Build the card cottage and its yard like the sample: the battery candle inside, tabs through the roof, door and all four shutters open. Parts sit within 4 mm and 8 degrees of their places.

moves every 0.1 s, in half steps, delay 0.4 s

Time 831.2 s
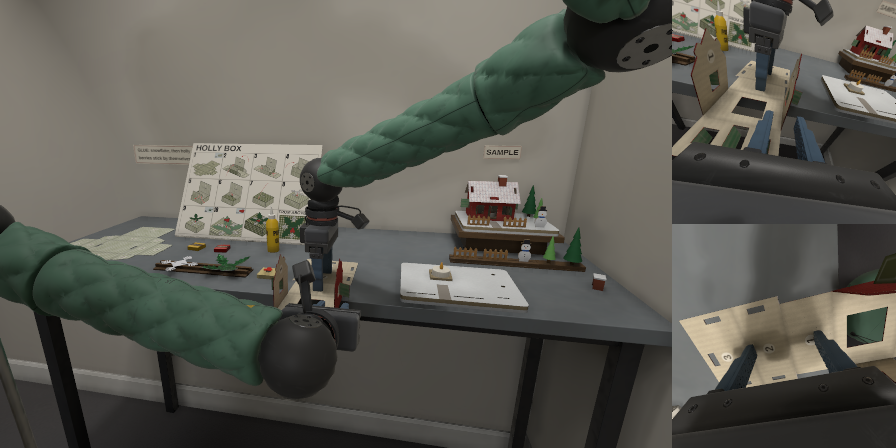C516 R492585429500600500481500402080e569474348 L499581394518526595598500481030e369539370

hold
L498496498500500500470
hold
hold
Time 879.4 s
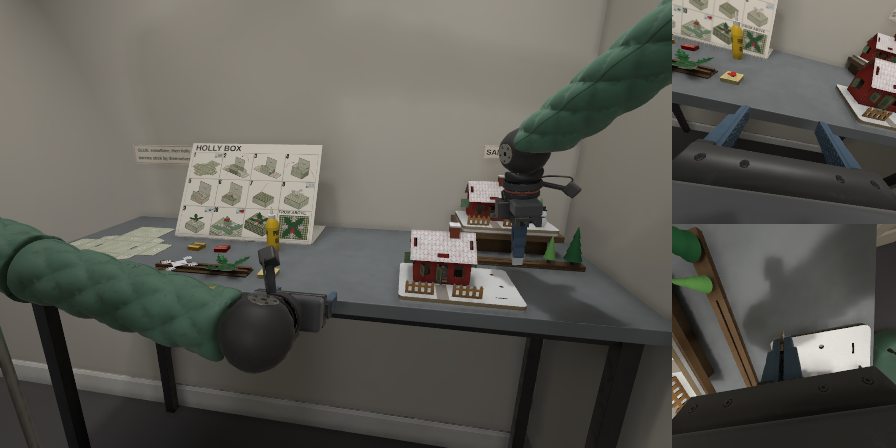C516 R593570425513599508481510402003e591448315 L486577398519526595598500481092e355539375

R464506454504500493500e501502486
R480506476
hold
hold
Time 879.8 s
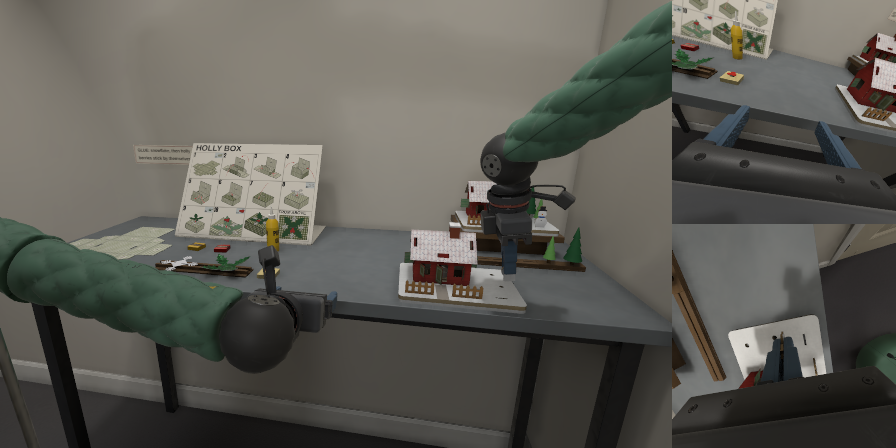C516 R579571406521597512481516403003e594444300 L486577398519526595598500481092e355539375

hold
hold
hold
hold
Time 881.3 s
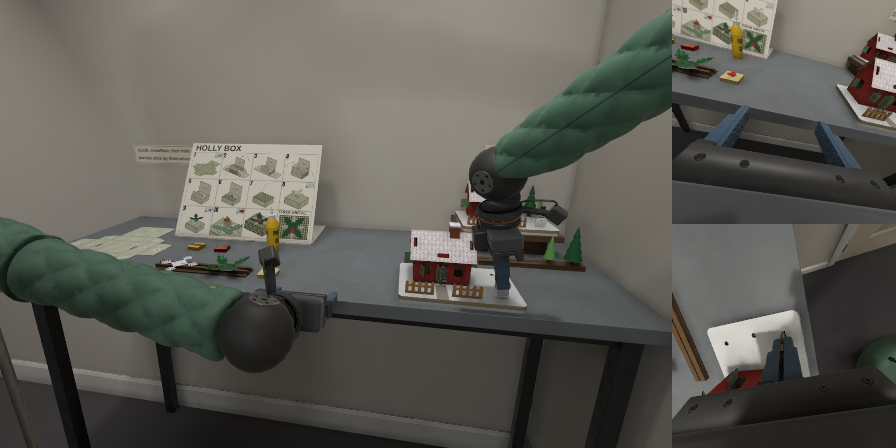C516 R576576403522597513481517403003e594446300 L486577398519526595598500481092e355539375

R492498498491500513500
R500500502485498523500
R504502503482498529500
R504502503484498527500
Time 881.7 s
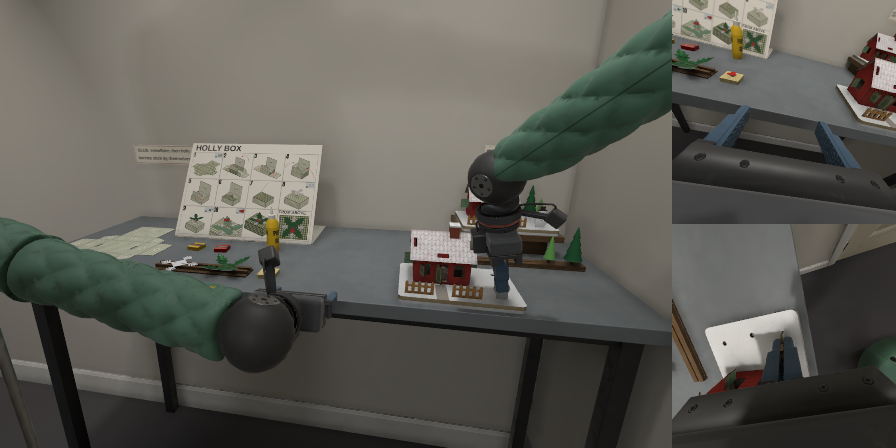C516 R575577403522597513481518403003e593446300 L486577398519526595598500481092e355539375

R502504502490498518500
R502502502
hold
hold
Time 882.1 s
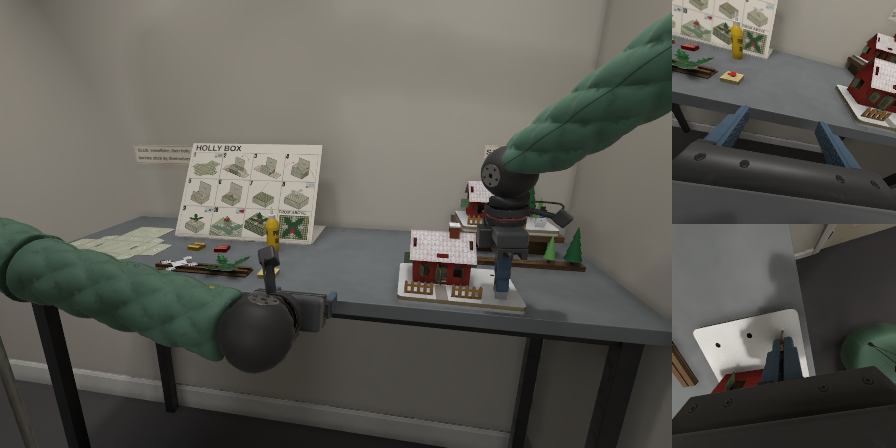C516 R576578403503600502480502402003e593447303 L486577398519526595598500481092e355539375

hold
hold
R498498500500500500519
hold
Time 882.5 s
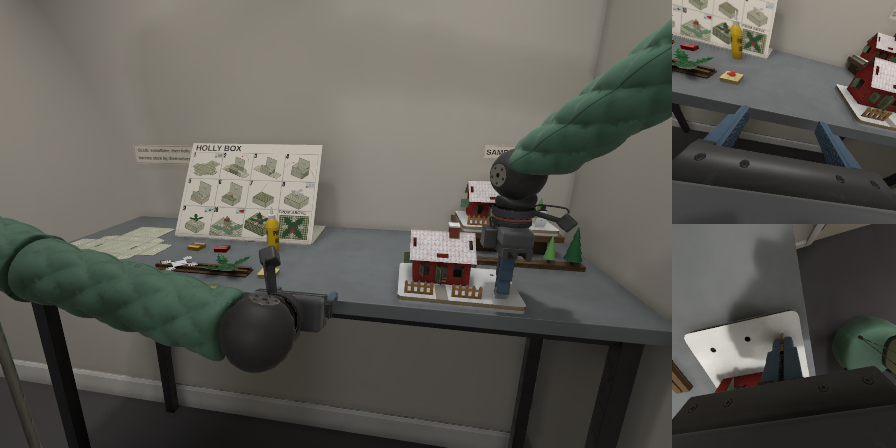C516 R576579404500600500481500402003e593447303 L486577398519526595598500481092e355539375

R498496498
hold
hold
hold
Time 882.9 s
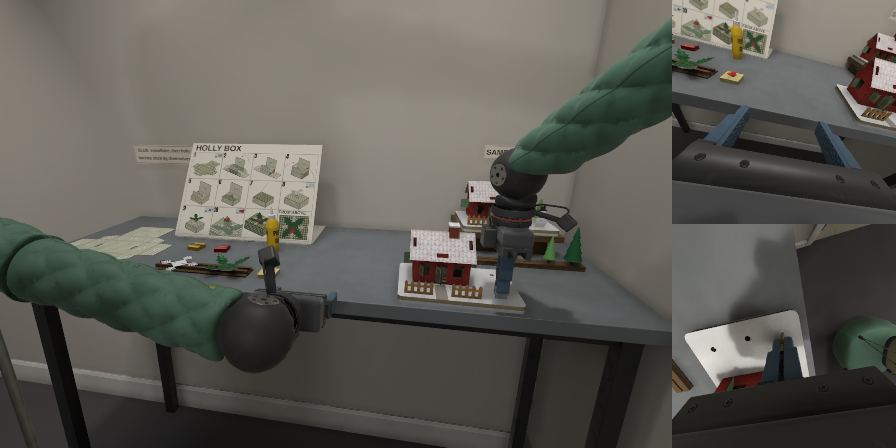C516 R576579404500600500481500402004e593447304 L486577398519526595598500481092e355539375

R498492500
R498476500
R498454500
R504430503e506476493
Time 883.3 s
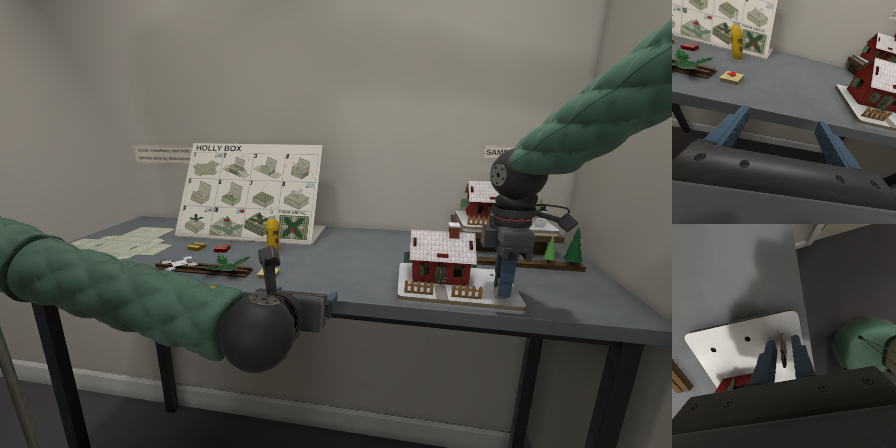C516 R577579404500600500481500402022e593447303 L486577398519526595598500481092e355539375

R514416511
R531418529
R548430546500500500506
R561446559
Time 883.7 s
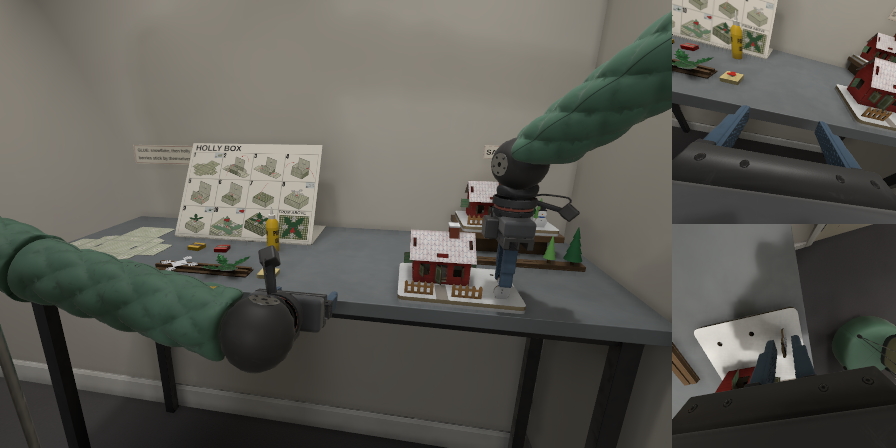C516 R577570404500600500481500402022e594443300 L486577398519526595598500481092e355539375

R568460565
R572472568e489510563
R574480568e485514573
R574484570e482520580
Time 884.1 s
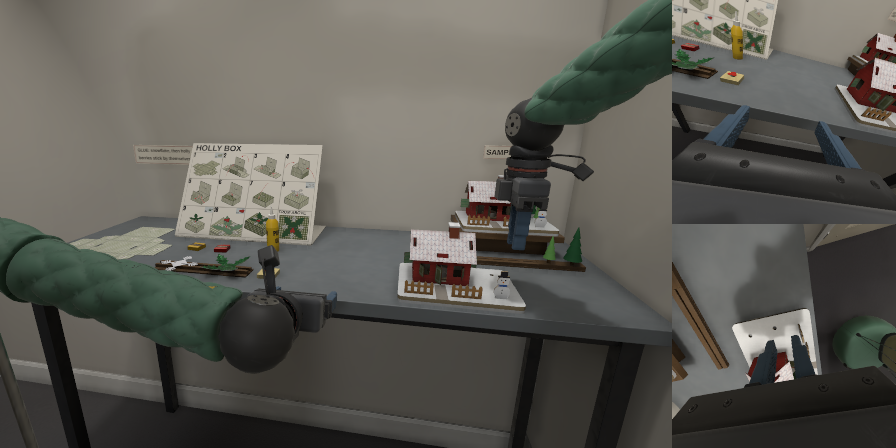C516 R585557411500600500481500402022e594440300 L486577398519526595598500481092e355539375

R572494566
R574502568
R572512568
R567526563
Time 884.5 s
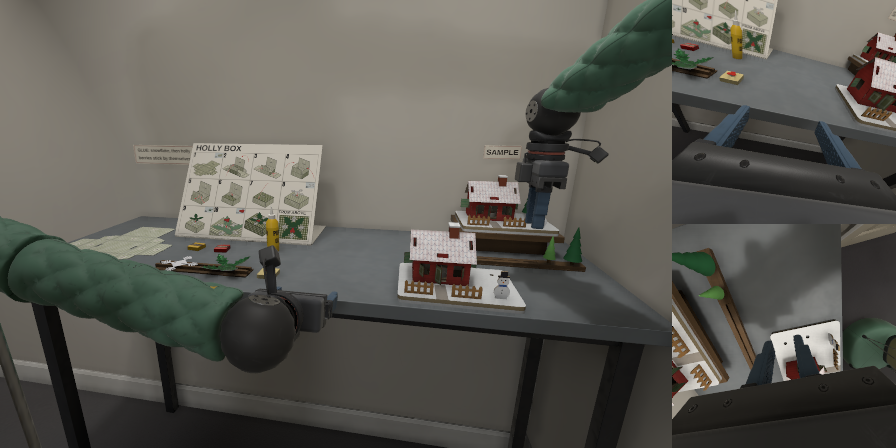C516 R601552426499600500481500402028e593441310 L486577398519526595598500481092e355539375

R560536557
R541538537
R521536518
R509520504e470526549
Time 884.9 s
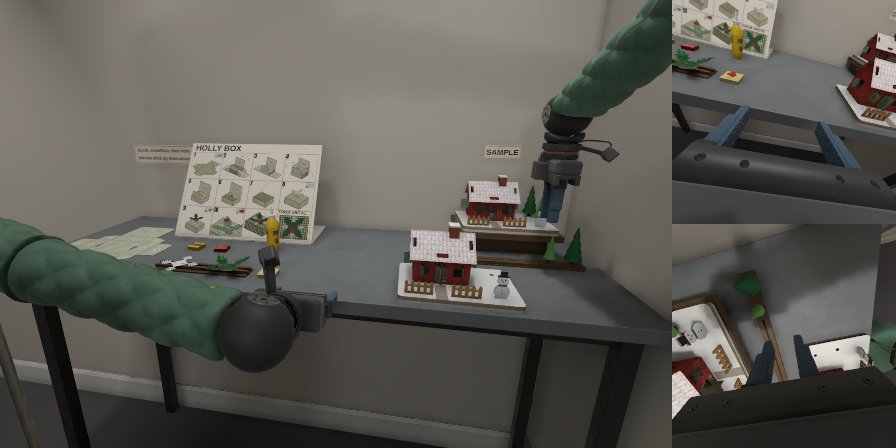C516 R619556443499600500481500402028e586448330 L486577398519526595598500481092e355539375

hold
hold
hold
R498514500500500500500
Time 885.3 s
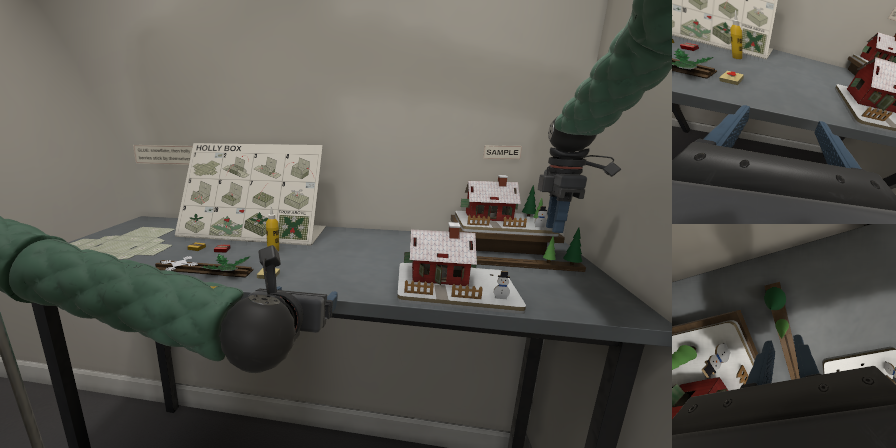C516 R625563449499600500481500402028e580454341 L486577398519526595598500481092e355539375

R498532502
R498540500
R498532498502500500500
R497514495
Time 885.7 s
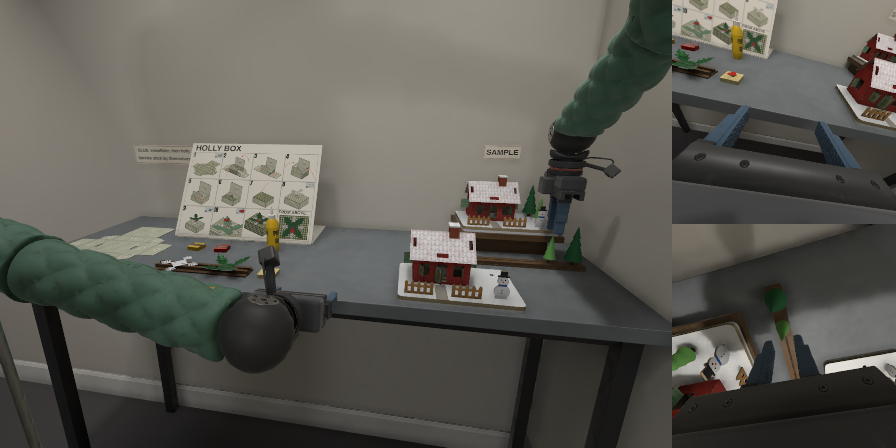C516 R625564449500600500481500402028e580454342 L486577398519526595598500481092e355539375

R497500495500500500500
hold
hold
hold
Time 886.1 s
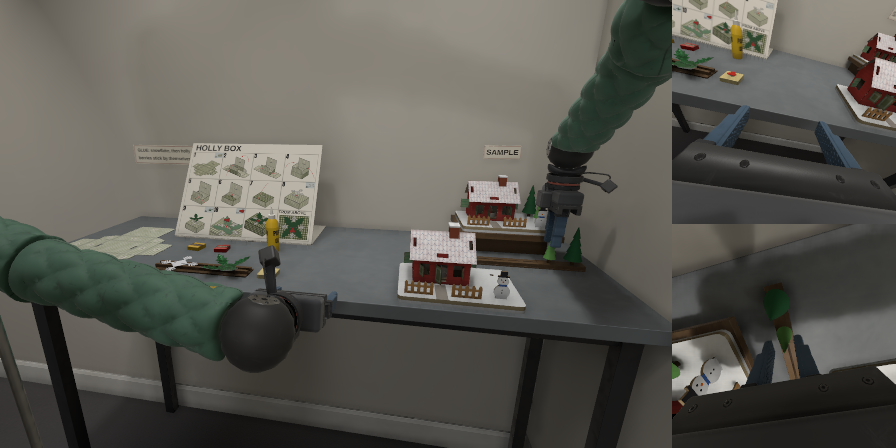C516 R626572449499600501481501402028e577459344 L486577398519526595598500481092e355539375

R496496499500500500481
hold
R496494497
hold
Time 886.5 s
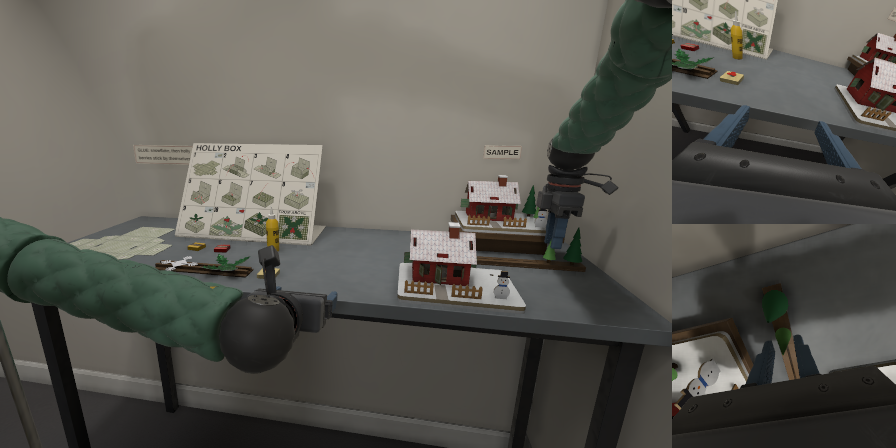C516 R626572449499600500481500402028e577459344 L486577398519526595598500481092e355539375

R496484497
R495468497
R481458484504500499500
R459460463509500498500
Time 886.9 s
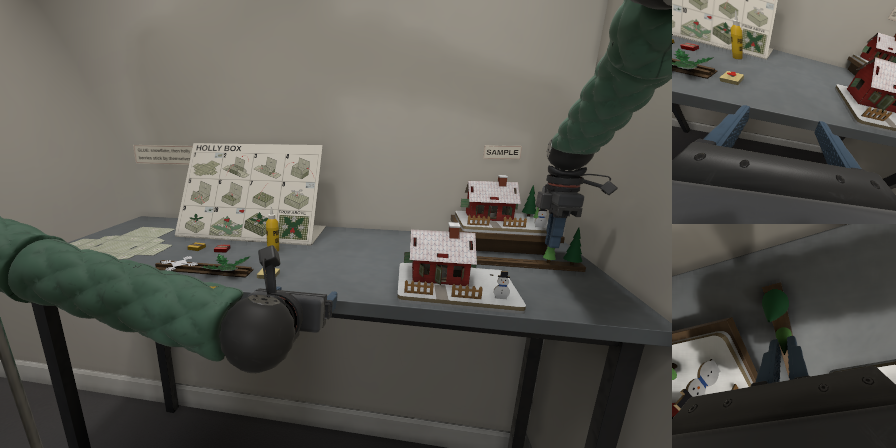C516 R626572449499600500481500402012e577459345 L486577398519526595598500481092e355539375

R438468445513500497500e543466419
R423476435515500497500
R418484432515500497500
R418494432513500498500
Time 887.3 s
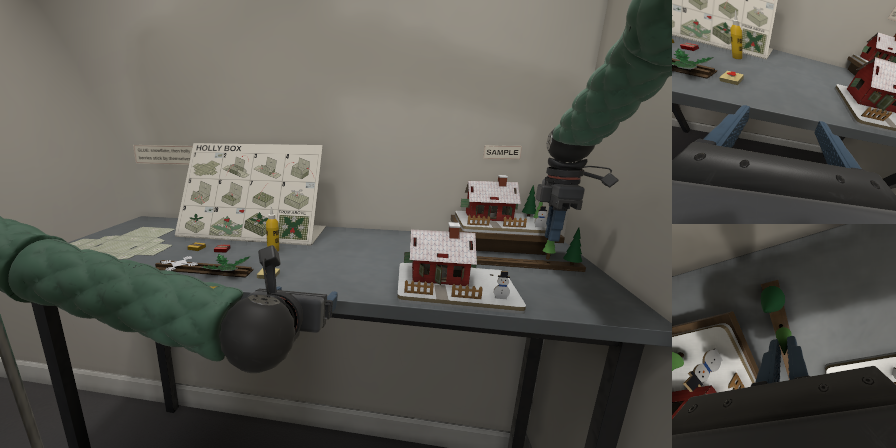C516 R623567447500600502481502402012e580456340 L486577398519526595598500481092e355539375

R417498434513500498500
R417498434513500498500
R420500433513500498500
R420502433513500498500
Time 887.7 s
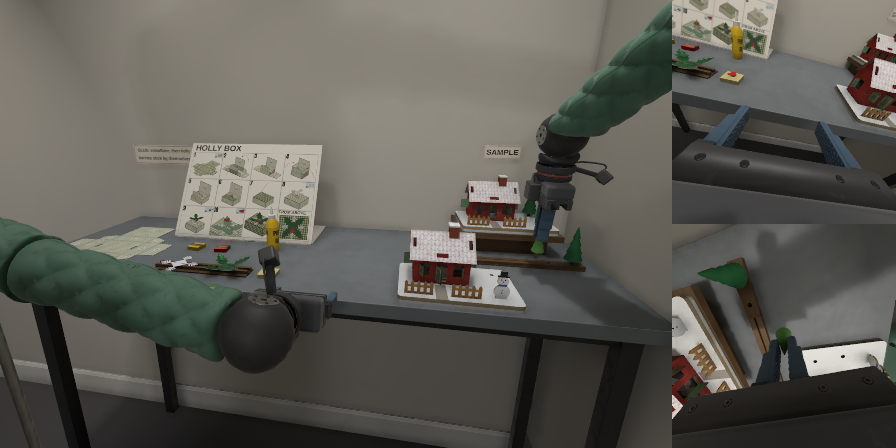C516 R608563434503599513481513403012e590447318 L486577398519526595598500481092e355539375

R430506441513500498500e506490462
R446508456511500498500
R466508475506500499500
hold
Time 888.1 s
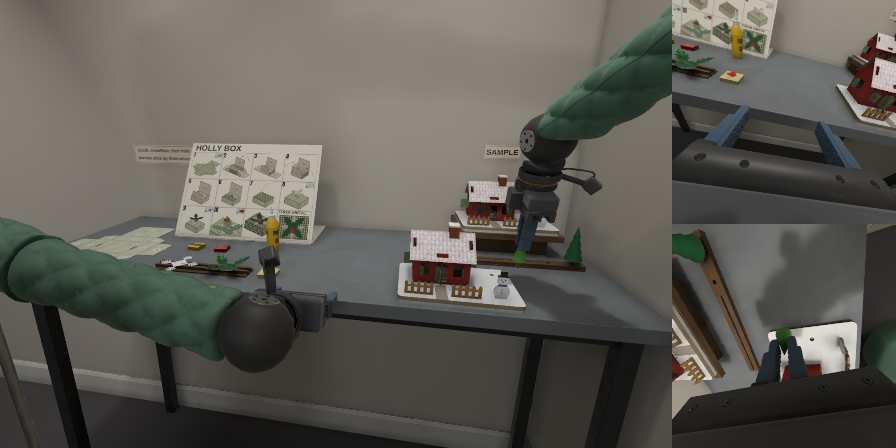C516 R589564419505597523481523405012e594442298 L486577398519526595598500481092e355539375

hold
hold
R496496497
R495500497
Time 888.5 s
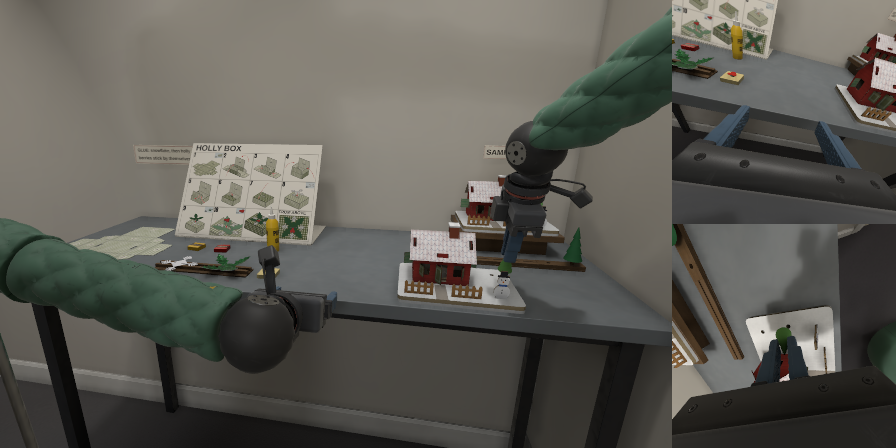C516 R582565413506596528481529406012e595441294 L486577398519526595598500481092e355539375

R495512497498500502500
R495518497496502501500
R496514497
R496506497
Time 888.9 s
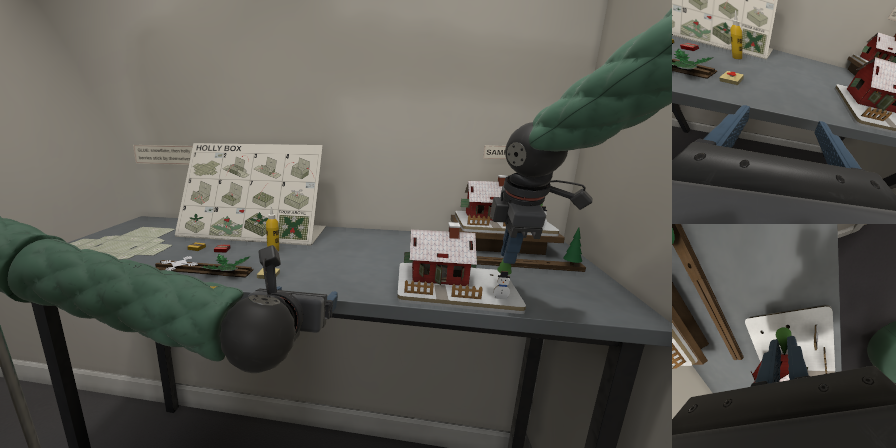C516 R582566413505596528481528406012e595441294 L486577398519526595598500481092e355539375

R497502495
hold
R495498493
R496498497492500500500
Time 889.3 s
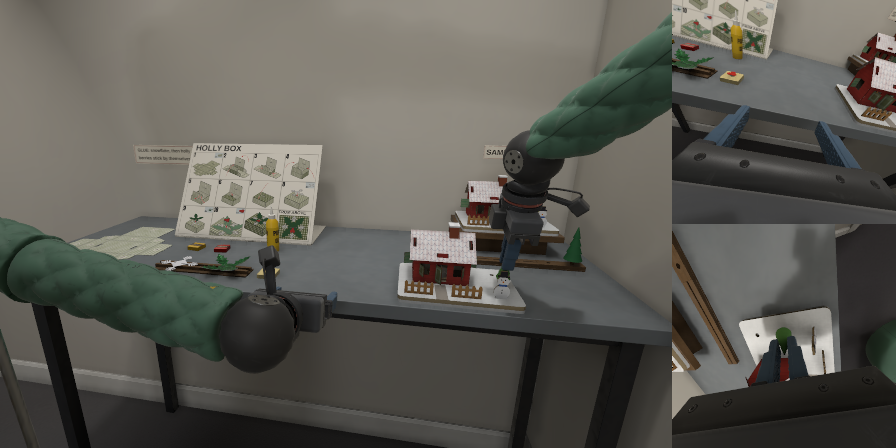C516 R581570412505597526480526406012e594443296 L486577398519526595598500481092e355539375

R500500508477500503500
R500498518466500507500
R502496521462500509500
R499498514468500506500
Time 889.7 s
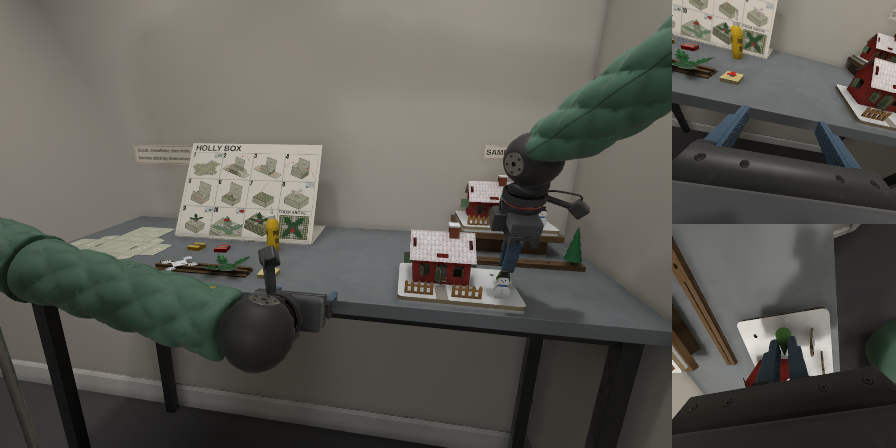C516 R581570412505597524480524405012e594443296 L486577398519526595598500481092e355539375

R498500508
R498502498496500501500
hold
hold
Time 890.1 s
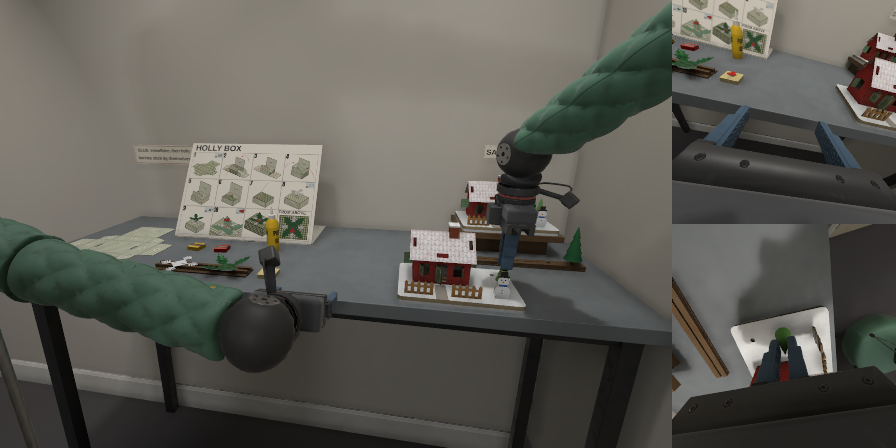C516 R582571415500600502480502402011e593446306 L486577398519526595598500481092e355539375

hold
hold
hold
hold
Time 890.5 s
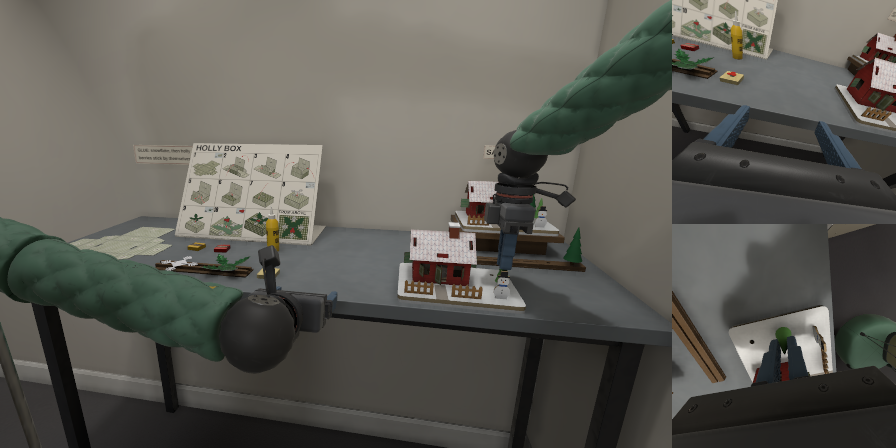C516 R582571416499600498480498402011e592447310 L486577398519526595598500481092e355539375

R498498502
hold
hold
hold
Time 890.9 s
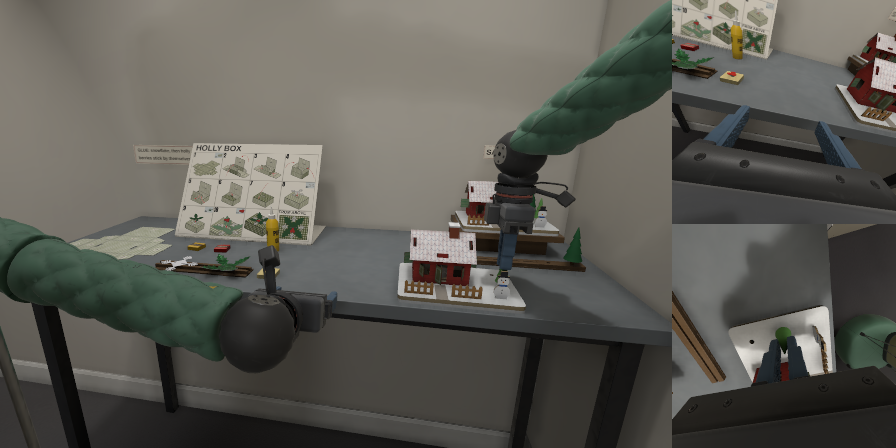C516 R582571416499600498480498402011e592447310 L486577398519526595598500481092e355539375

hold
hold
R496498497500500498517
hold
hold
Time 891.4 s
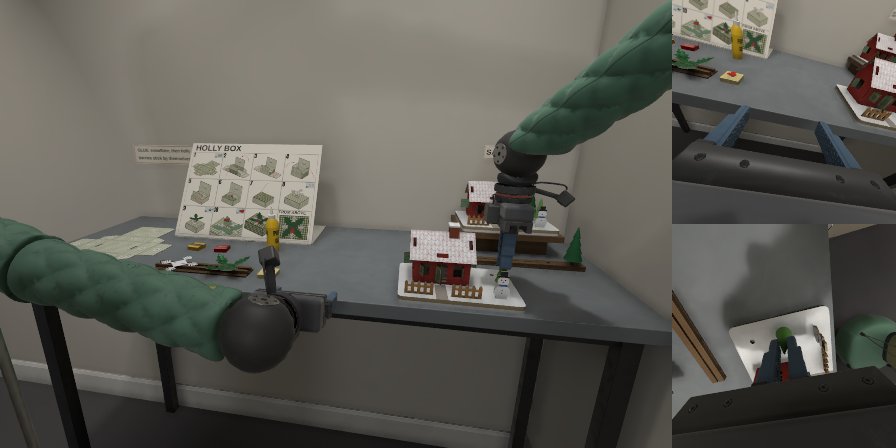C516 R582571416499600498480497402011e592447310 L486577398519526595598500481092e355539375

R498496500
R498494500500500500504
R498478500
R502454500e502486500
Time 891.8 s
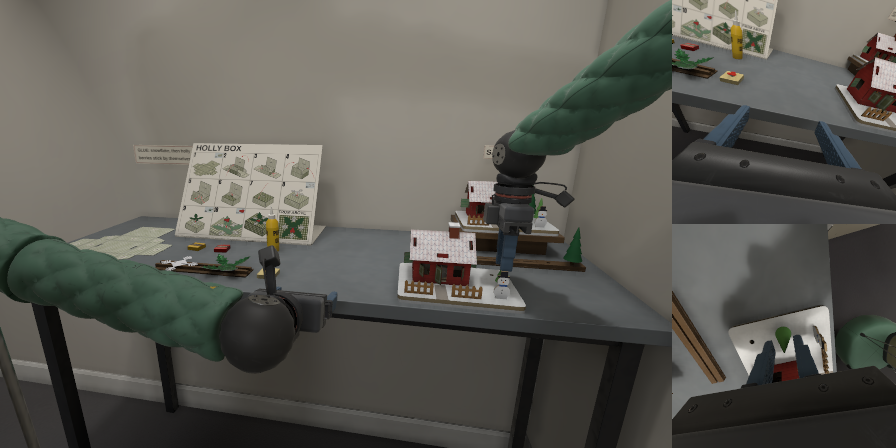C516 R582572416500600498480498402028e592448310 L486577398519526595598500481092e355539375

R526440513502500500500e502482509
R559438530
R581452543
R592466551
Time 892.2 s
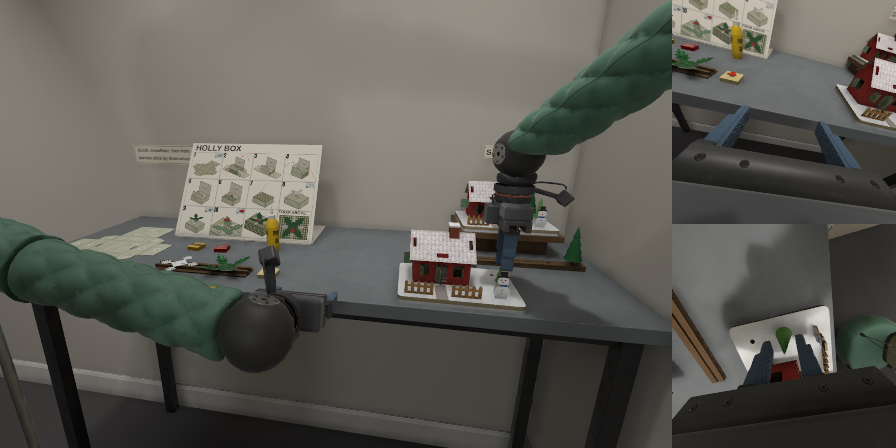C516 R582570416499600497480497402032e592447310 L486577398519526595598500481092e355539375

R594478552500498498500
R594482550
R596486550502500498500e477520575
R598488552502500498500
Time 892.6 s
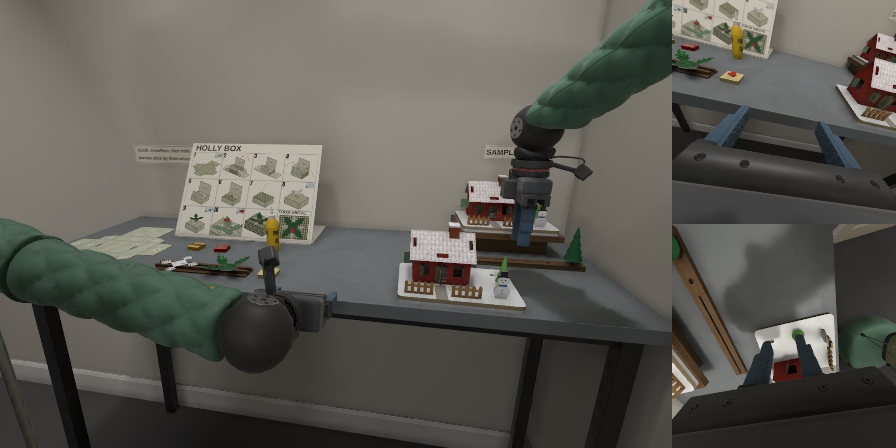C516 R596558423499600498480498402032e592444313 L486577398519526595598500481092e355539375

R598490552
R594498550
R581502543
R555506530503500496500
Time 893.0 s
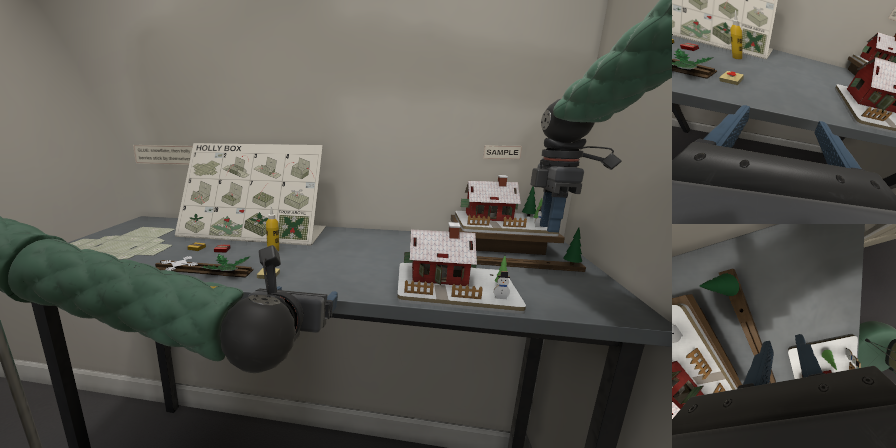C516 R617556434499600499480499402032e588446325 L486577398519526595598500481092e355539375

R530504514
R510498502
hold
R497494495
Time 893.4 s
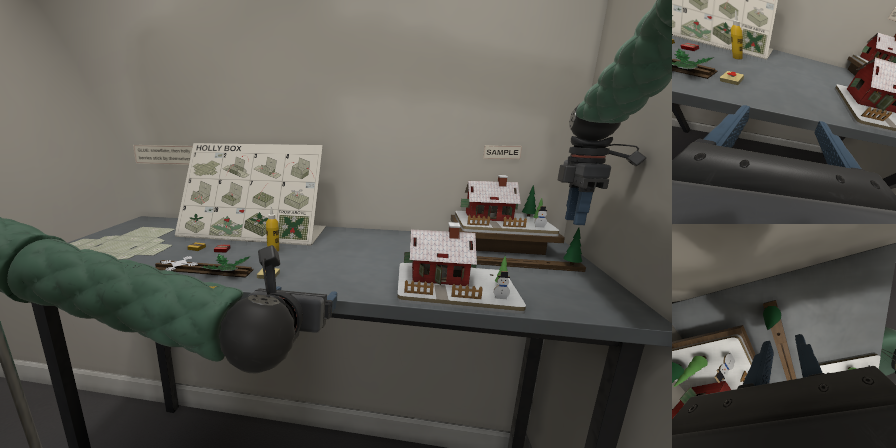C516 R635557445499600499480499402032e581453341 L486577398519526595598500481092e355539375

hold
R496512499500500500500
R493534503
R492546500
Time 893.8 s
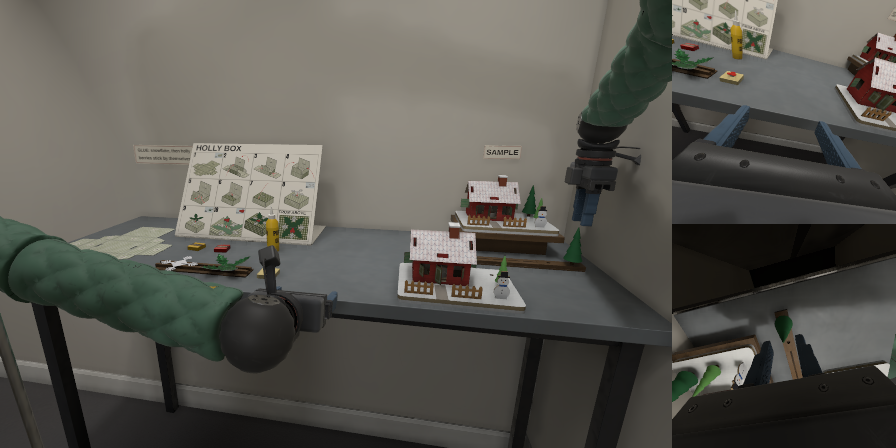C516 R638557446500600500480500402032e580453342 L486577398519526595598500481092e355539375

R492544498
R497524495502500500500
R495508495
R499494494500500500500
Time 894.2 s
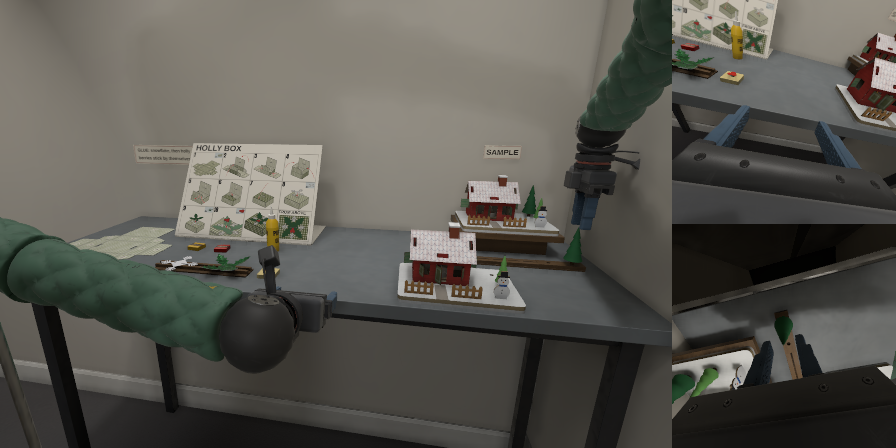C516 R638563447500600500481500402032e577458346 L486577398519526595598500481092e355539375

R496492497
hold
R494494499500500500481
hold
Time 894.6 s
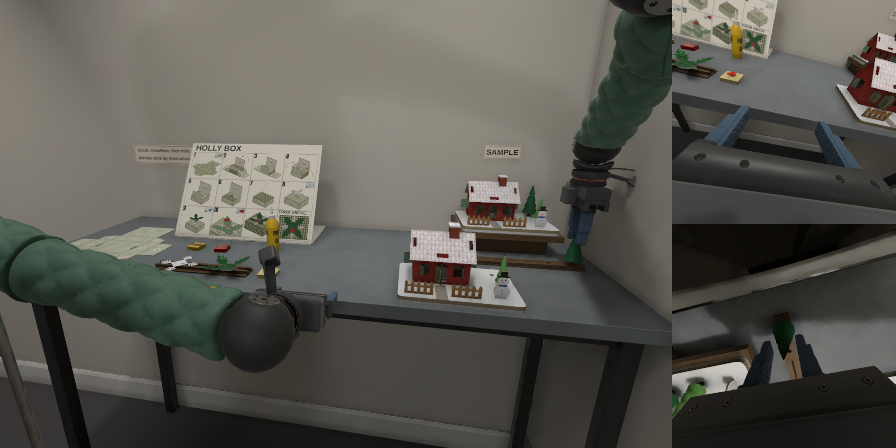C516 R638569446499600501481501402032e575461347 L486577398519526595598500481092e355539375

hold
hold
hold
R495480495
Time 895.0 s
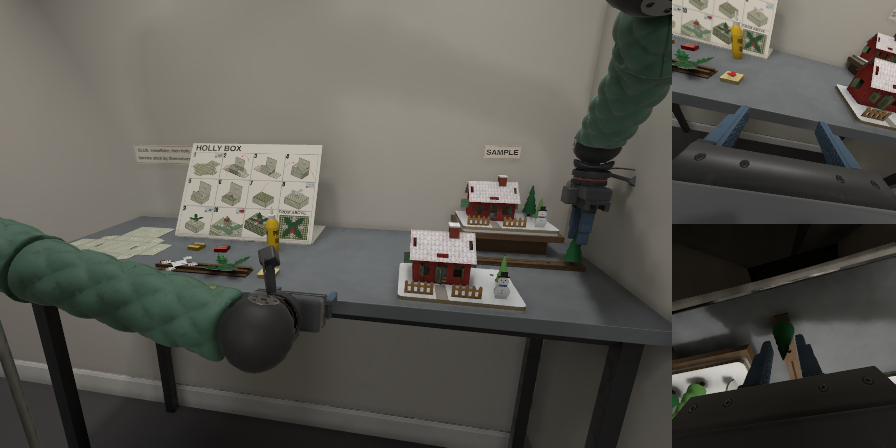C516 R638568446499600500481500402032e575461347 L486577398519526595598500481092e355539375

R493464496500500498495e493490515
R476456489505500497500e518476481
R449462481509500498500e533474449
R430472472513500498500e536476432
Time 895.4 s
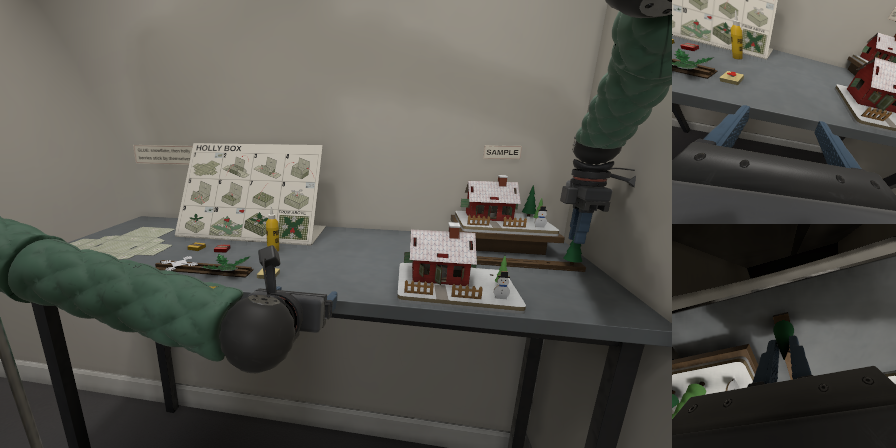C516 R638568447499600500481500402016e576460347 L486577398519526595598500481092e355539375

R413480466513500498500
R402486462513500498500
R395492462513500498500
R395496462513500498500
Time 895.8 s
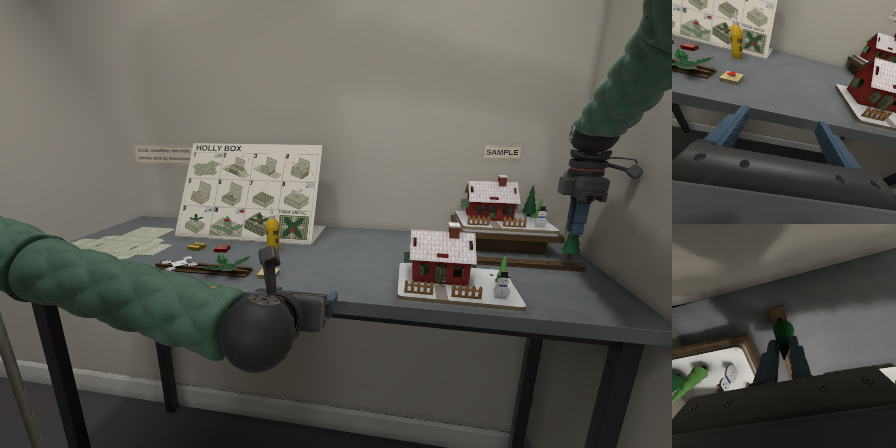C516 R633562445501600503481503402016e582453337 L486577398519526595598500481092e355539375

R397498463515500499500
R396500461515500499500e511490457
R400502461513500498500e507494467
R407506465513502498500e504498478
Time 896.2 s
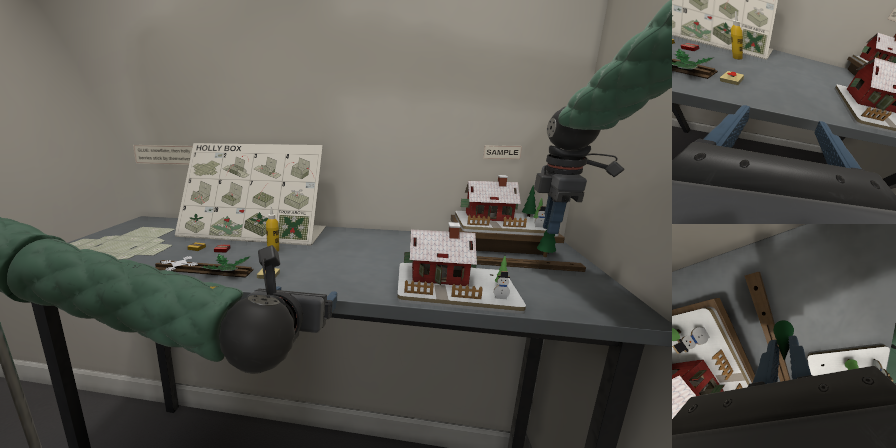C516 R611559437503599514481514403016e591446315 L486577398519526595598500481092e355539375

R430510474511502498500e501508486
R453508482508500500500e499510496
R477504491
hold
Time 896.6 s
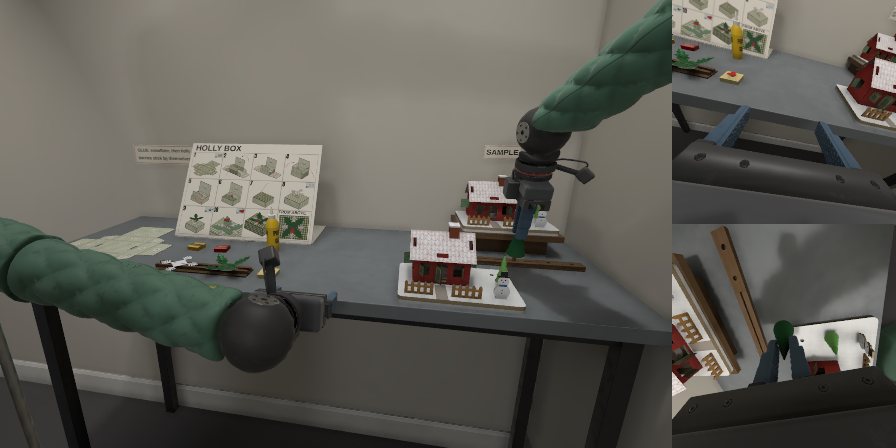C516 R593560430505597522481523405016e593443307 L486577398519526595598500481092e355539375

hold
hold
R496506497
R496516499
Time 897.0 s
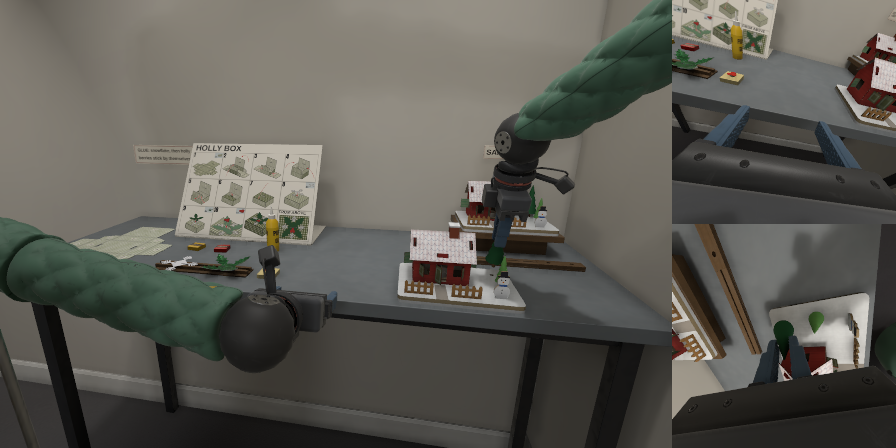C516 R583562426506596528481529406016e594443303 L486577398519526595598500481092e355539375

R496516499
R496510499
R497504495
R497500493
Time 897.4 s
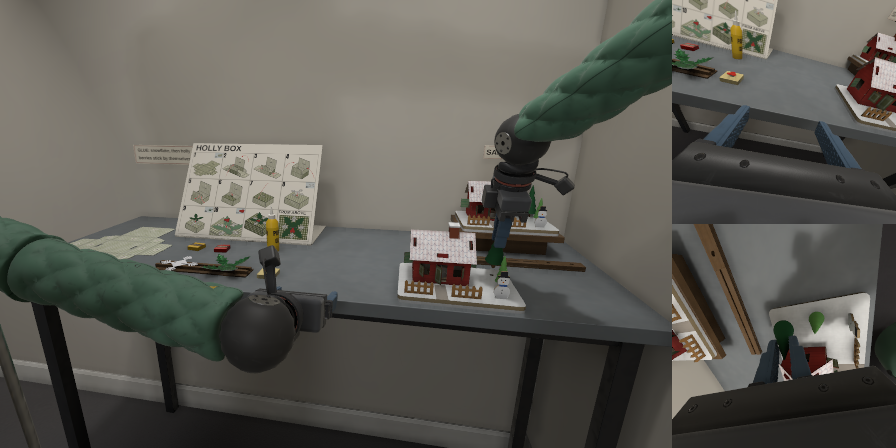C516 R583564426505596528481528406016e593444304 L486577398519526595598500481092e355539375

R497498493500500502500
R497498495496500501500
R499498506483500503500
R501498516468500506500
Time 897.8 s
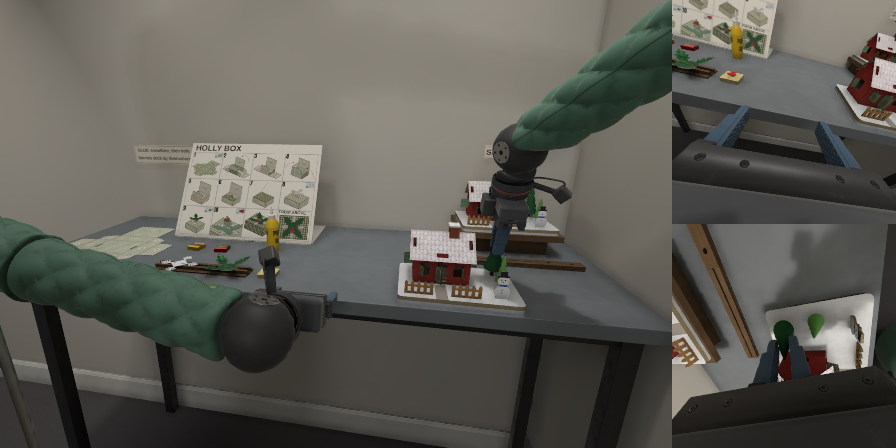C516 R582566426505596528481528406016e593445304 L486577398519526595598500481092e355539375

R502498523462500507500
R502496523464500507500
R499498514477500503500
R497498504
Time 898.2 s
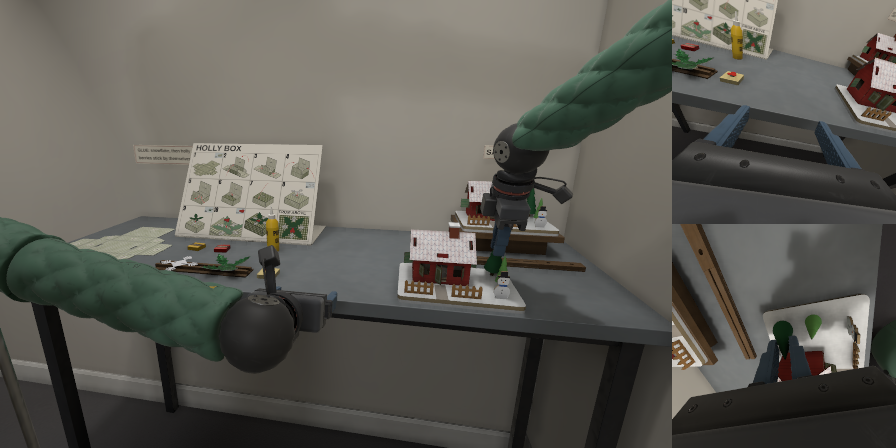C516 R582567426503598520480521404016e592447310 L486577398519526595598500481092e355539375

R499500496
hold
hold
hold
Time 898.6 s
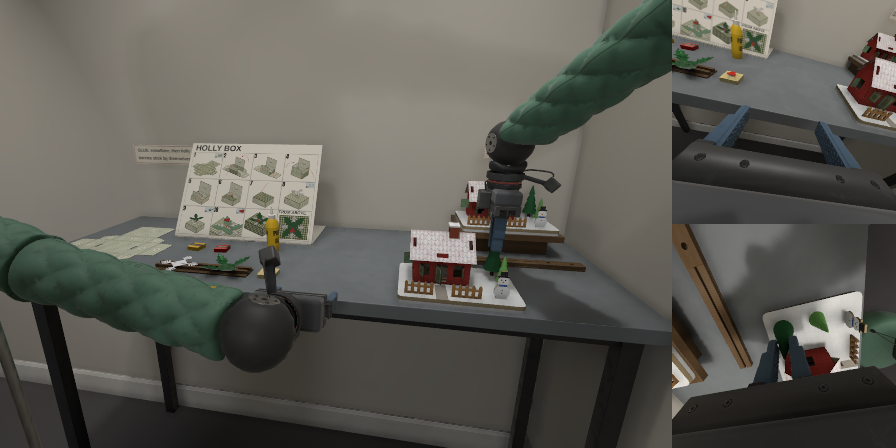C516 R583567431499600499480499402016e589449320 L486577399519526595598500481092e355539375

hold
hold
R496496499
hold
